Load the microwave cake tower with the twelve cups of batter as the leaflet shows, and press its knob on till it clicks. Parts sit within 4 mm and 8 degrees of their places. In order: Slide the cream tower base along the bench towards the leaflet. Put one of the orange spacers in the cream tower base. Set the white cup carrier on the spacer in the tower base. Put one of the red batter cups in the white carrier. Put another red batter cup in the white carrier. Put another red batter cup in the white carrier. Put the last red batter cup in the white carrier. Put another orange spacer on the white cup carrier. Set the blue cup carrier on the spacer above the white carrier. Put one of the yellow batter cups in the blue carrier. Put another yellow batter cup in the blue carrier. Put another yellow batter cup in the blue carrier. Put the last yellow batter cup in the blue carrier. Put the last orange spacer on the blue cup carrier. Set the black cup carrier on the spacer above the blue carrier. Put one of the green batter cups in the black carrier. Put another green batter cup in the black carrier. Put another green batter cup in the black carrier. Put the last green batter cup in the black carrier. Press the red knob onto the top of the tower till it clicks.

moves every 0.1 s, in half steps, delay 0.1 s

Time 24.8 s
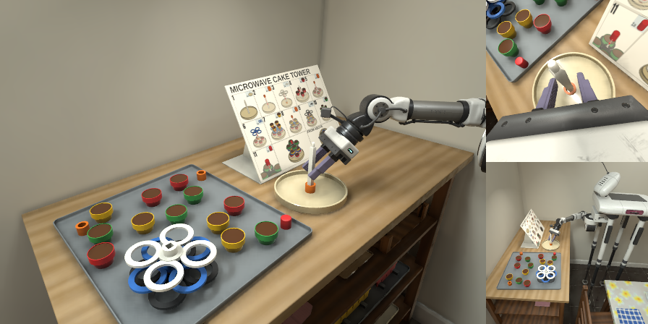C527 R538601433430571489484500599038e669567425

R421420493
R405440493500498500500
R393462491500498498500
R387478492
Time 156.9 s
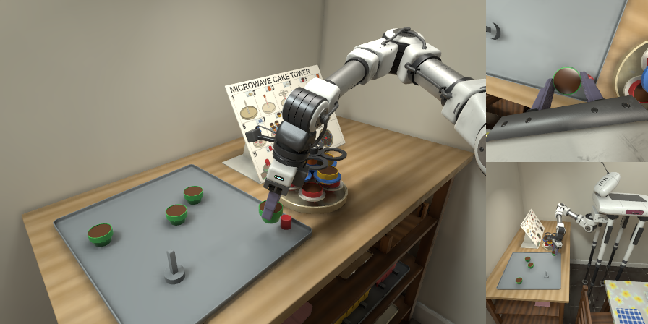C527 R512598390475596508533500594051e593529446

R565432564500498500500
R569442569502498500500
R573450575
R575458577500498498500e619526486
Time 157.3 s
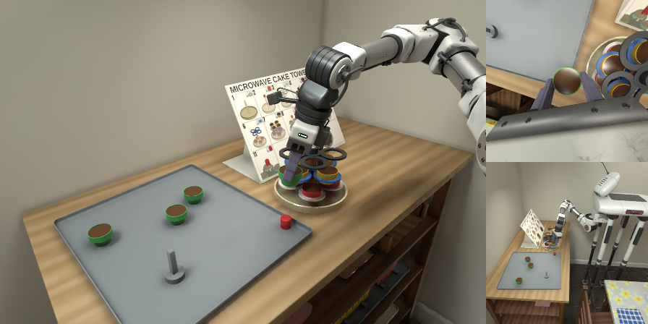C527 R525584402475596508531500595051e616526446

R577464577500496500500
R578470579
R578476579500498500500
R573486575500498498500
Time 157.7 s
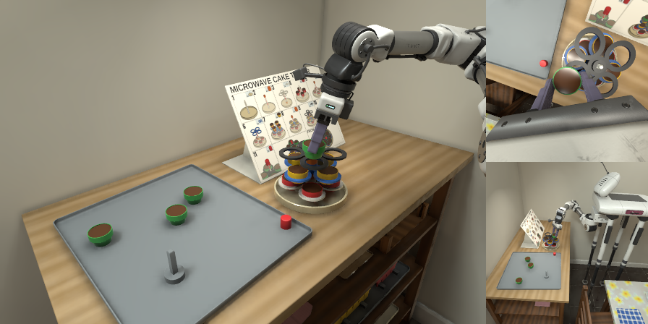C527 R540576418475596508529500596051e640532441

R567500568
R545512545
R522518523
R504514506
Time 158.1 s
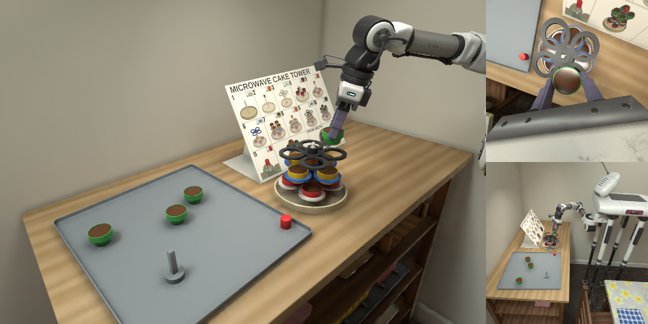C527 R553575431475597507528500596051e655539435

R502510502
hold
hold
hold
